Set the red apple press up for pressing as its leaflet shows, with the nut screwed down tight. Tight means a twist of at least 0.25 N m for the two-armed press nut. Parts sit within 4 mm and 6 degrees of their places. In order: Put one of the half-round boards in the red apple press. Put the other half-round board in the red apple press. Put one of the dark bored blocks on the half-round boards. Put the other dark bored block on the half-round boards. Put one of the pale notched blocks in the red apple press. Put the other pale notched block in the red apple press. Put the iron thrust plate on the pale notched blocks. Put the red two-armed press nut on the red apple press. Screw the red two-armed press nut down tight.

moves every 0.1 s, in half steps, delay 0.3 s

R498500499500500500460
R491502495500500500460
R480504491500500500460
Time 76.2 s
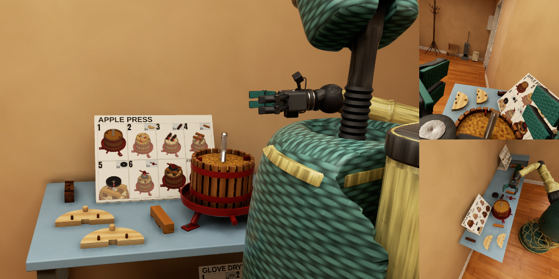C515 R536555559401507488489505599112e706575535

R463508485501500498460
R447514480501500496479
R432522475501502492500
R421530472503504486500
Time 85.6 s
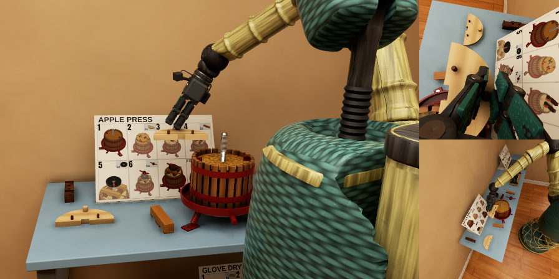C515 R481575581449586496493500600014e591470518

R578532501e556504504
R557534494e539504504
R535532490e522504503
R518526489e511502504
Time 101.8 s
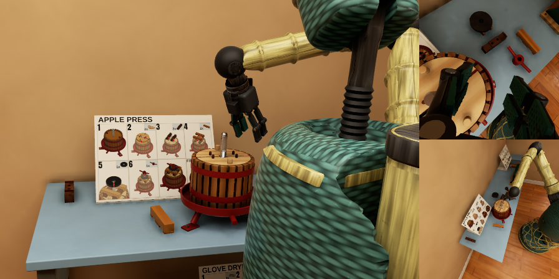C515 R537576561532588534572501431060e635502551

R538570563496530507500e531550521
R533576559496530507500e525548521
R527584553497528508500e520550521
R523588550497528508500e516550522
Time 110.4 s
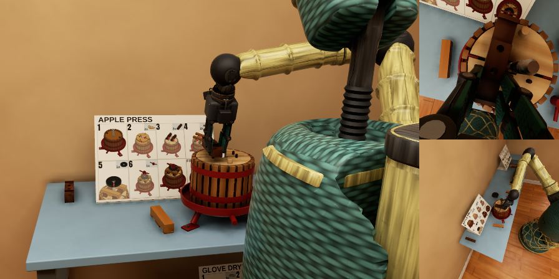C515 R510586554492596528597501524029e630512561

R501508498
R500508500
R500510500
R498512499
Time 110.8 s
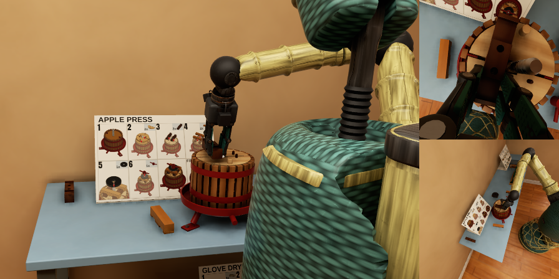C515 R510587554493595529597500524029e630512561

R498510499
R500506500
hold
hold
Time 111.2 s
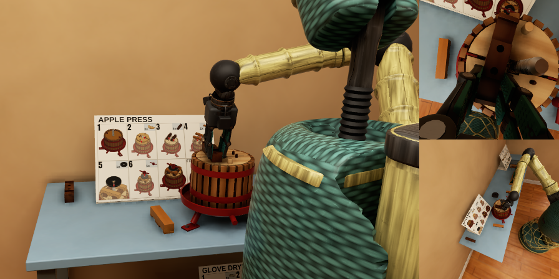C515 R510590554493595529597500524029e629513561

hold
R498500499500500500510
R500500500500500500508
hold
hold
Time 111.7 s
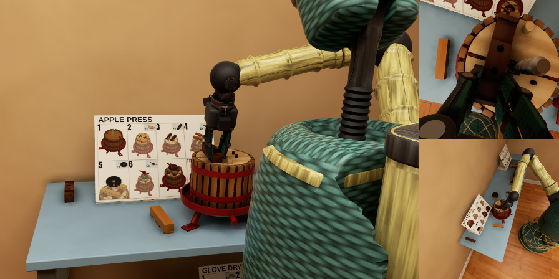C515 R510590554493595529597500524029e629513561

R499500497
hold
hold
hold
R500484500e504500499
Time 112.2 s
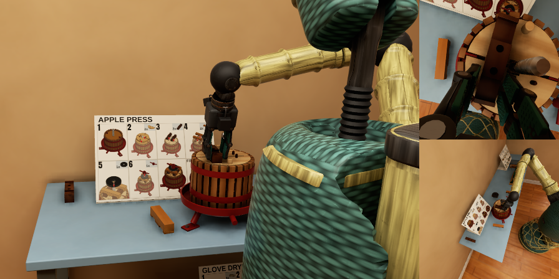C515 R510590554493595529597500524037e629513561

R498466499e506496496
R494448500e503486491
R483438501e494476487
R453442503502500501500e460470489
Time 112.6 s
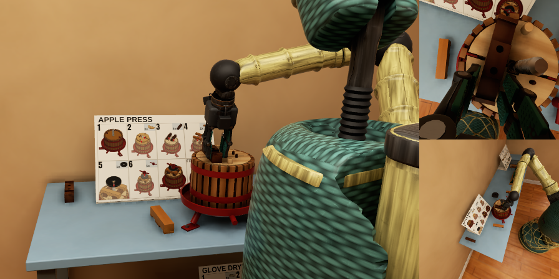C515 R510588554493595529597500524037e629513561

R418454506504500501523e425468492
R396478510504500499500e400474496
R389498511506498502500e393484498
R390514514508498503500e394494501
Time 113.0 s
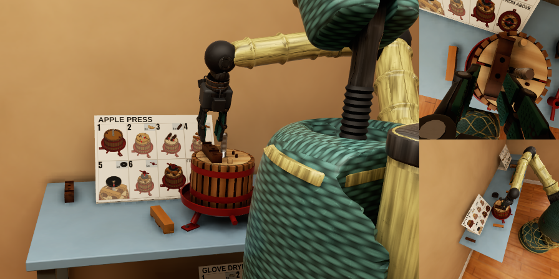C515 R503576554492595530597500524037e626508559

R394524515508498503500e395502499
R393534517508498503500e397508499
R395540518507498504500e401514499
R399546519507498504500e403520499
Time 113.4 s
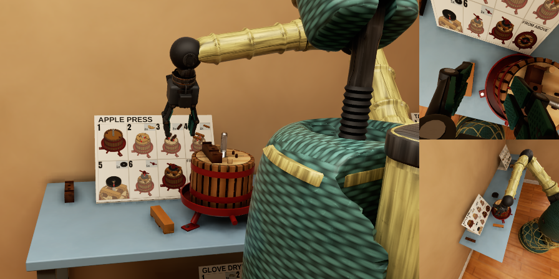C515 R480576557492594533597499525060e604504558

R403550520509498505500e406526496
R402554522509498503500e407530494
R405558521509498503500e407536494
R405558521509498505500
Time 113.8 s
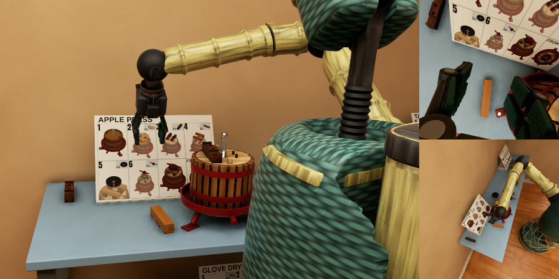C515 R458584561490592537597499526060e582507558

R406558523509498505500
R406558523507498504500e411546487
R405556521508498503500e414552486
R406558522507496504500e415554482
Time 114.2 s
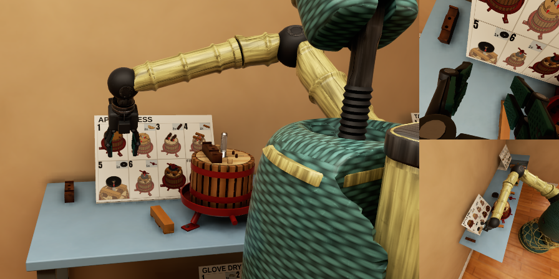C515 R437596566489590542596499527060e561514556

R406560522509496505500e417556479
R410562523509498505500e417562477
R410564523508498503500e418568473
R418566523506498502500e425570473
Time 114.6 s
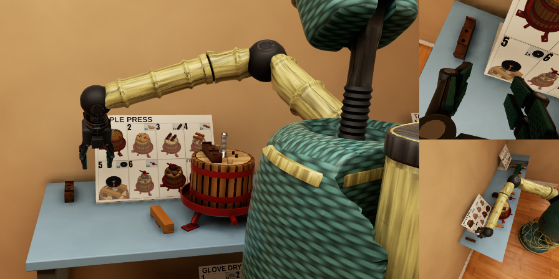C515 R416608571487588546596500528060e542525553

R429564523505498504500e437564475
R454554518e457550484
R475540513e475538494
R491522508
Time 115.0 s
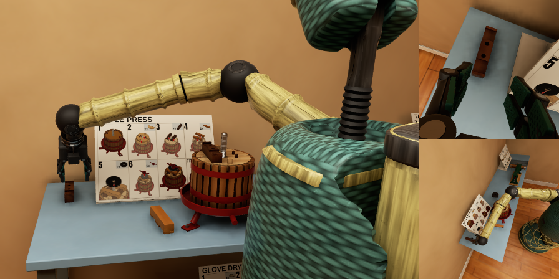C515 R398622576486586549596499529060e524540547

R497508503
R499500502502500501500
hold
R502502501
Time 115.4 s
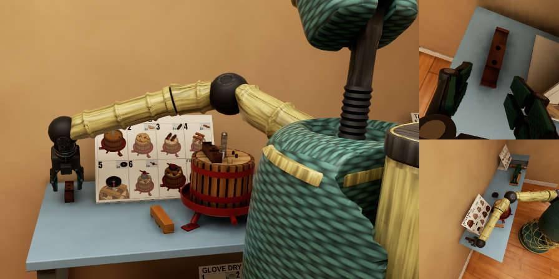C515 R393629578485585550596500529060e517548545

R501512509
R501524517500502500500
R496536524
R494540525
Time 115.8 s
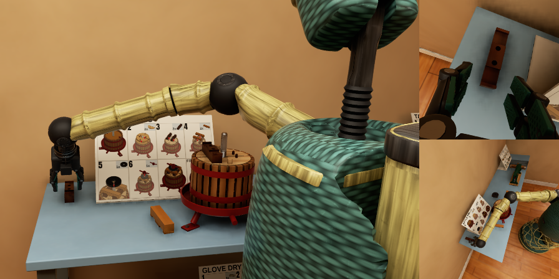C515 R393630579485585551596500529060e517548544

R495534522
R497524516e499524504
R499512508
hold
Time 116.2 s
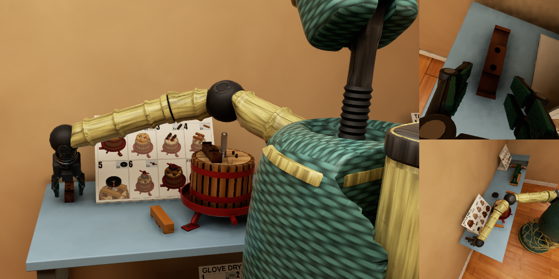C515 R392637584485585551596500528060e515553545

hold
R500498500500500500460
R500500500500500500460
R500500500500500500460
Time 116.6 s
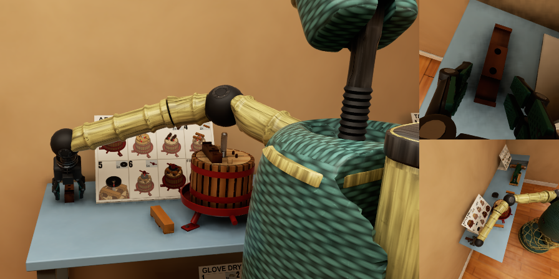C515 R392640585485585551596500528060e515557545

R500498500500500500460
R500498500500500500490
R500500500500500500490
R501498498500500500490
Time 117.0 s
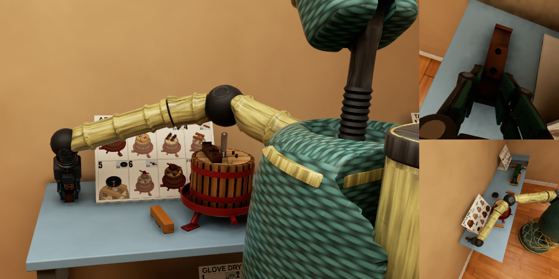C515 R392640585485585551596500528029e515557545

R501498498
R500498500
hold
hold
hold
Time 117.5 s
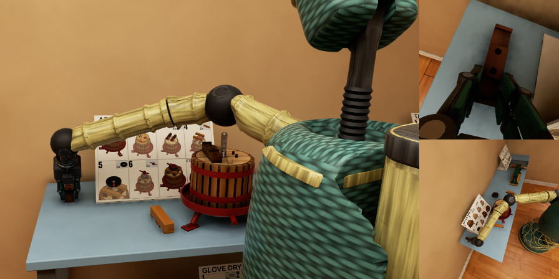C515 R392640585485585551596500528029e515556545

hold
R501484498
R502466494
R508444484e514464503
R514432471e522450503
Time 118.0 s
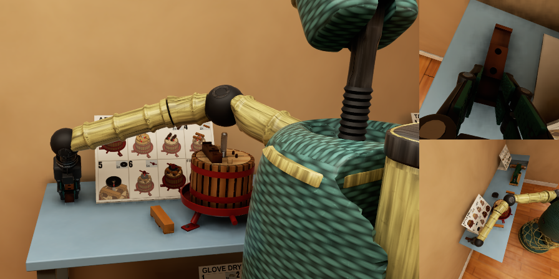C515 R392639585485585551596500528029e515557545

R525420458e530434504
R537416445e537422502
R547416442e544420502
R553420442e549424504
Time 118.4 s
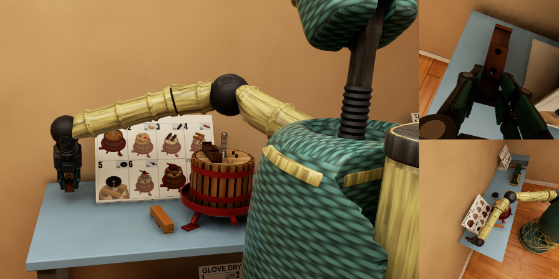C515 R394627581485585551596500529029e517549545

R564426447e557426506
R572428454e563428508
R582432464498502499500e570434511
R589436475e578438513
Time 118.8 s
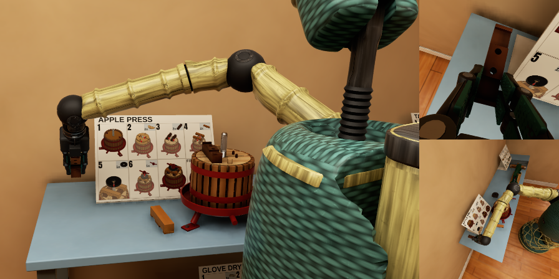C515 R404610568484585551596500529029e527532546

R594442485499502497500e583444515
R597444492e587448516
R601448495e594454516
R601450500e596460515
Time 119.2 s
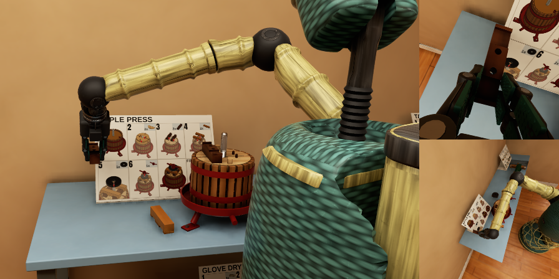C515 R422596561484585551596501528029e543517548

R604454503501504498500e599464512
R604456505e600468510
R604458505499502497500e602472509
R606458506e605476508
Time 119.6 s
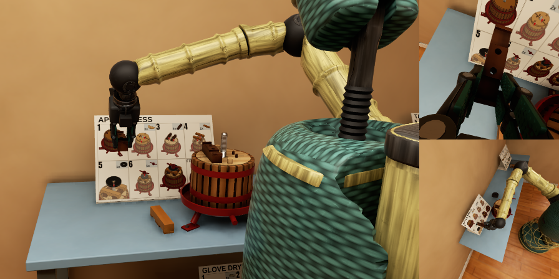C515 R443585560485585551596500528029e563507552

R606460506e608482504
R606462504e609486501
R606464504e610490499
R606464504e611494497
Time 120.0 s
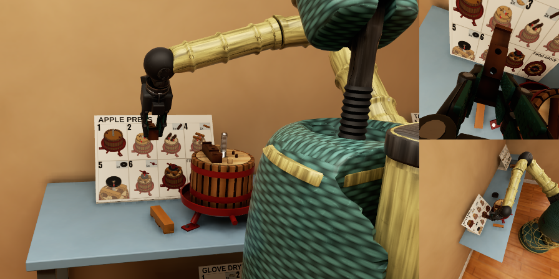C515 R466576561485585551596500527029e585501554

R609466502499504497500e611500495
R609470501e612508493
R610476499e613514489
R610484499e613520489
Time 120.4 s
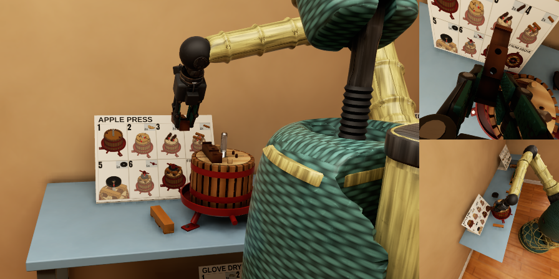C515 R488568562486585551596500527029e609498554

R609498494e611530490
R604518490e604538492
R584548488e578540499
R557570487e548536508
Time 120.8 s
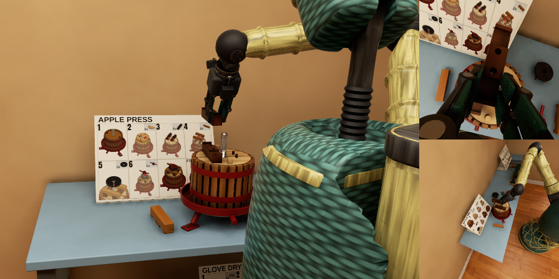C515 R512564561486585551597500526029e634501552

R530576487e516528514
R512566489e499520515
R503550492500502500500e491514514
R497536495
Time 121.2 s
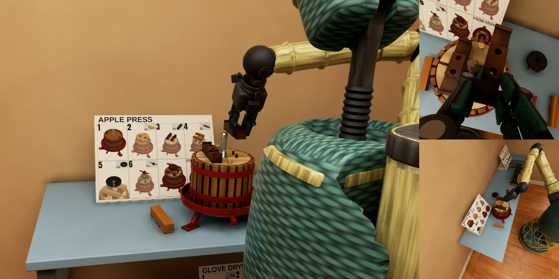C515 R527575559487585551597500526029e651510551

R499518497
hold
hold
hold
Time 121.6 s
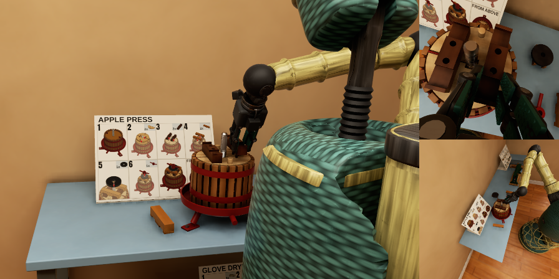C515 R528585558487585551597499525029e650513554

R497502501
R497504501501500503500
R498506499
R501506498
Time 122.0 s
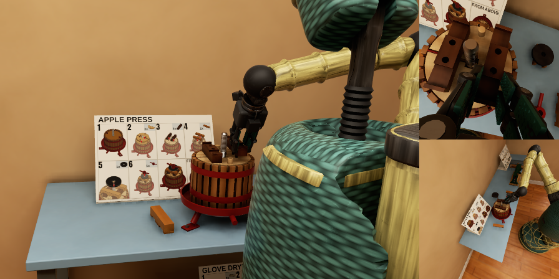C515 R528585558487585551597500525029e650513554

R499506497
R498508499
R498510499
R500510500
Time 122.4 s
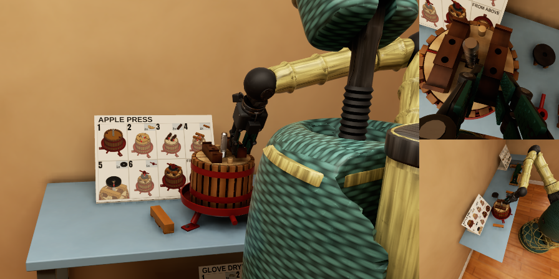C515 R528587558486585551597501525029e650514555

R500510500
R501510498
hold
hold
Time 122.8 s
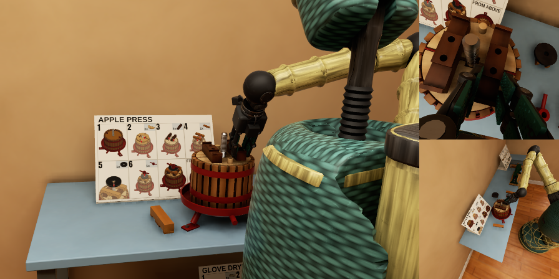C515 R528589558486585551597501525029e649514555

R498500499
hold
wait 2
R500500500500500500510
R500500500500500500509
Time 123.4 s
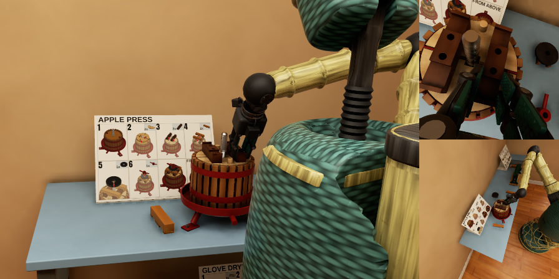C515 R528590558486585551597501525029e649514556

hold
hold
hold
hold
R500484500
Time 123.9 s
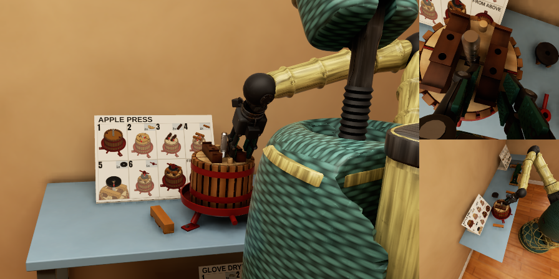C515 R528590558486585551597501525038e649514556

R499468497
R494450494e504486489
R483442488e491478489
R457452471500498500500e457460490
R430472451498496499500e420448494
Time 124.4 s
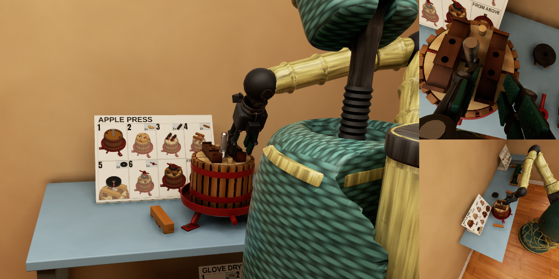C515 R528586557486585551597501525038e650513555

R413496439499494497500e395450499
R409514438498492499500e387458498
R414534442498492499500e387472503
R417548445498492499500e386486508
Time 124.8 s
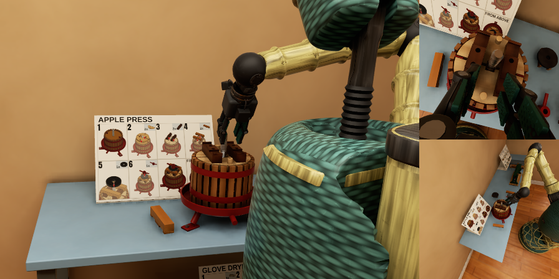C515 R517577550486585550596501527038e641505553

R423564453497492501500e391500512
R430576462497492501500e398512517
R444590473496490501500e407524520
R452598480496490501500e415534522
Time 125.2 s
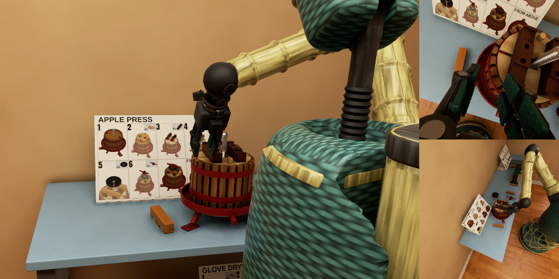C515 R499585538484586549595499532038e616499553

R456602485497492501500e420542524
R461602489497492501500e425548523
R469600498498494499500e435552525
R477592505498494499500e448552525
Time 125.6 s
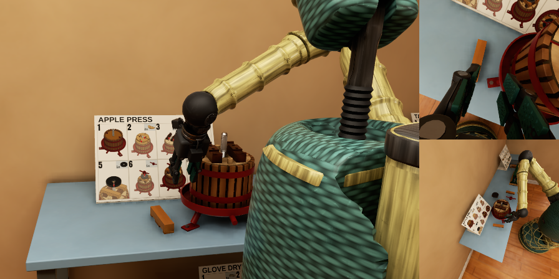C515 R486604532482587546593500537038e595502557

R487574508e464542520
R493550508e480530515
R499524504
R500508500
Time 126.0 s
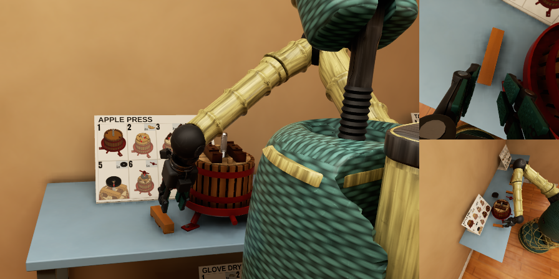C515 R480625532481588544591499541038e580513561

hold
R500500500
R499502502
R496512507
R494524513
